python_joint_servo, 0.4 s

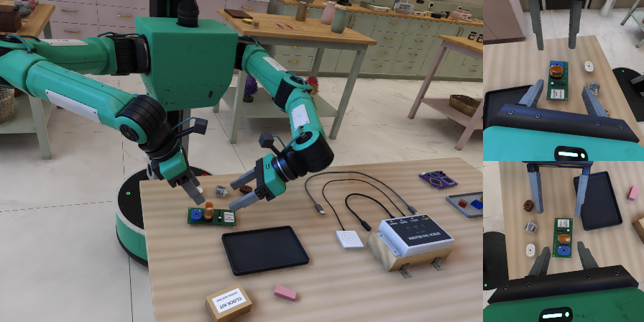R joints 107 48 -106 87 -58 61 -46, 690 -227 91, 18 52 -84, 97 -24 6, 53. L joints 89 -6 -80 29 -53 88 -88, 715 -135 71, -35 -64 -68, -85 52 -5, 76. Torso joints 441. Camera 1215 -489 566, -69 48 -54, 49 86 14
right.servo_j([1.871, 0.846, -1.847, 1.512, -1.013, 1.067, -0.808])
right.gripper.move(0.053)
left.servo_j([1.551, -0.101, -1.402, 0.501, -0.918, 1.544, -1.527])
left.gripper.move(0.076)
torso.move(0.441)

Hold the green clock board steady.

right.servo_j([1.881, 0.854, -1.897, 1.554, -1.032, 0.945, -0.609])
left.servo_j([1.517, -0.102, -1.377, 0.495, -0.890, 1.480, -1.453])
